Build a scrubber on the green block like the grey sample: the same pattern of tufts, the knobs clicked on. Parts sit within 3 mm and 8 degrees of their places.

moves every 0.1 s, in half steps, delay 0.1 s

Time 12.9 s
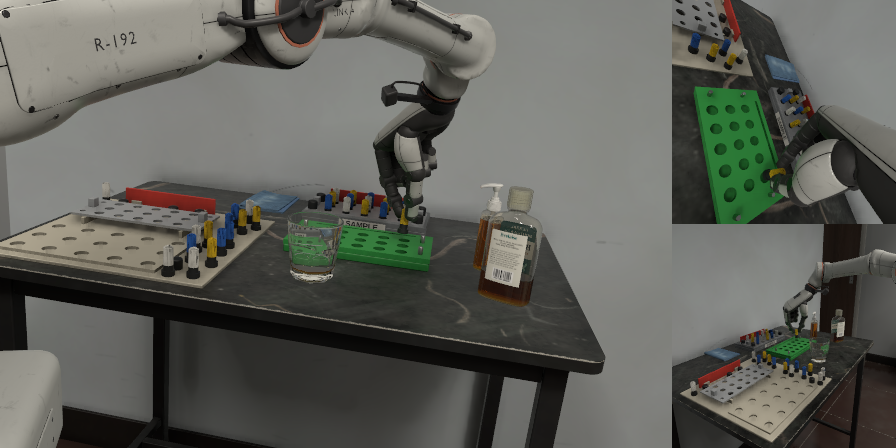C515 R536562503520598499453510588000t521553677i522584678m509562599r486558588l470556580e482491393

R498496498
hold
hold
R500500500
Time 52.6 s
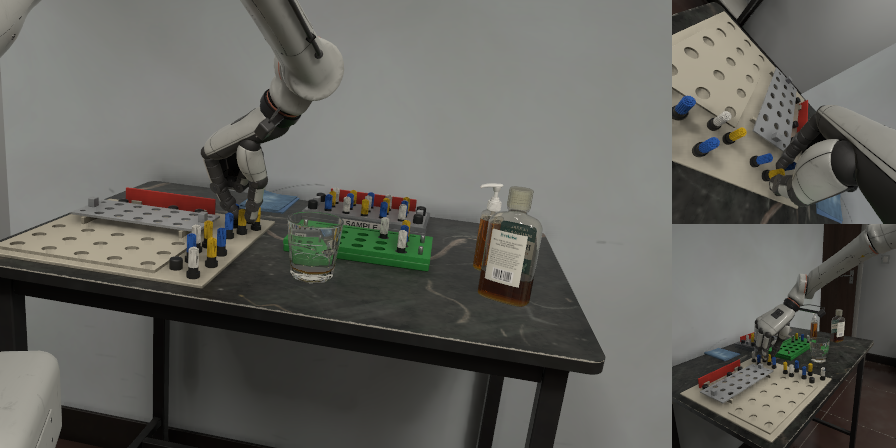C515 R466568505512595527408501539000t521551678i523582680m509562605r486557594l469556585e457463391

Rm500500495r500500496l501500496
R498496498r500500496
R500482498m500500496r500501497l500500498
R505466497
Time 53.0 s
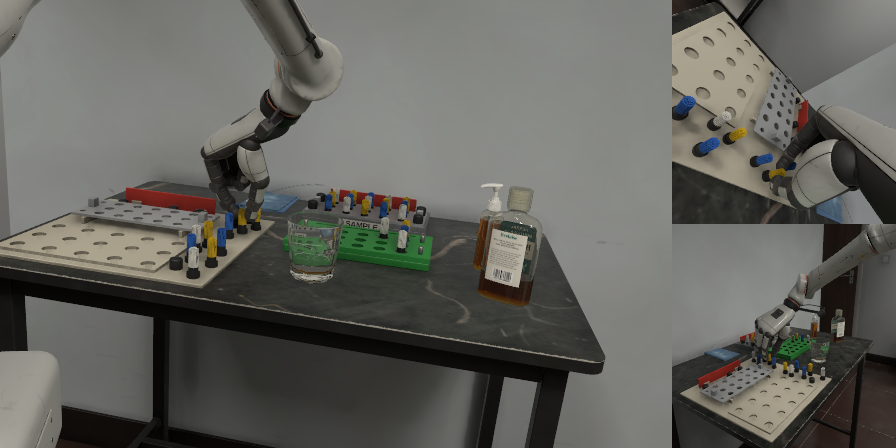C515 R466568505512595527408501539000t521551677i522582678m509562601r486557590l470556581e457463391

R523452495498508500500
R545452494494516501500
R572466490492522501500
R591488486490524501500
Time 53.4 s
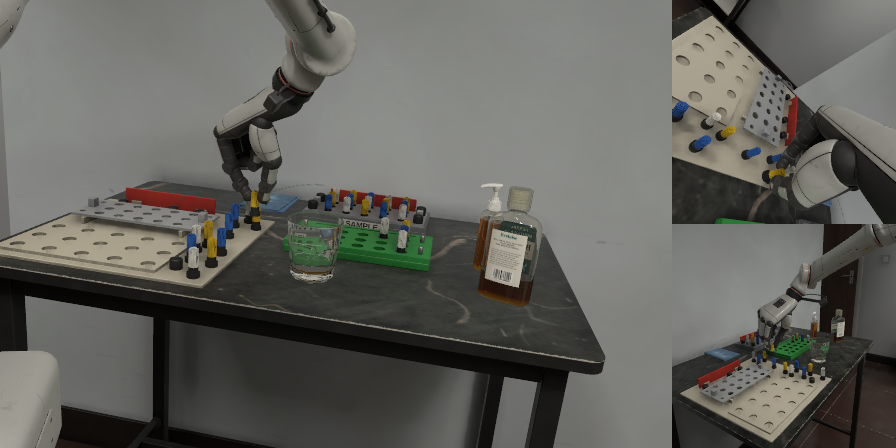C515 R473559504514596524411501546000t521551677i522582678m509563599r486558588l470556580e458460388

R599498485492526501500
R601498484492526499500
R603498484492526499500
R599498485492524499500
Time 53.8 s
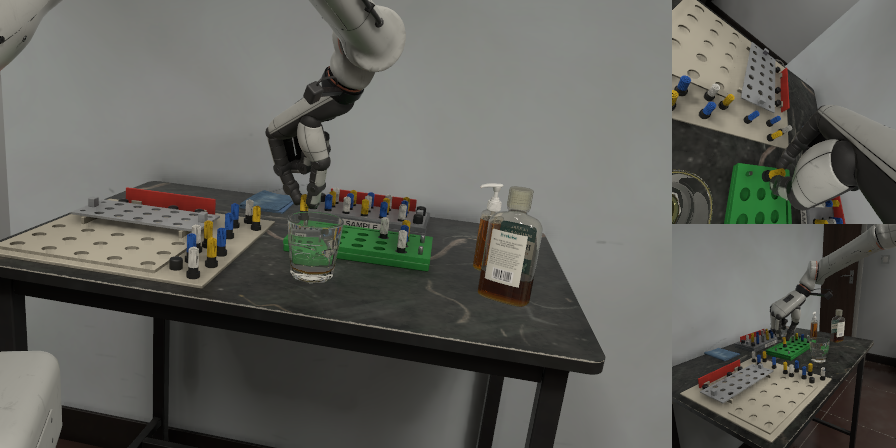C515 R497559500517598513423505564000t521551677i522582678m509562599r486558588l470556580e467464387

R601498486490524499500
R599496485492524497500
R585500485494520497500
R568504489494516497500
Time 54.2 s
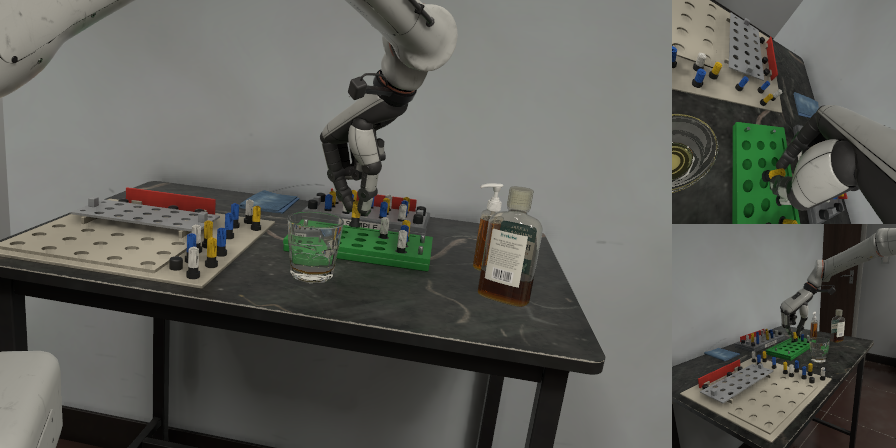C515 R518559497519598504436509576000t521551677i522582678m509562599r486558588l470556580e475472388

R543512494
R521514495
R507508495
R500500498
